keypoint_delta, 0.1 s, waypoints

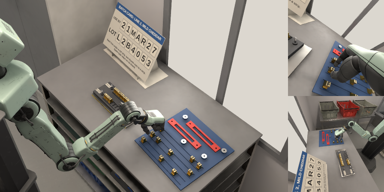R 33 1405 1085, 0 100 0, 85 0 53, 10, tips 20 36 149, 21 77 151, 8 52 89, -13 49 79. Camera 2249, 0 73 68, 100 0 0

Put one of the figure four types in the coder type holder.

R505511503504500502496500498t500499500i500500500m500500500r500500500
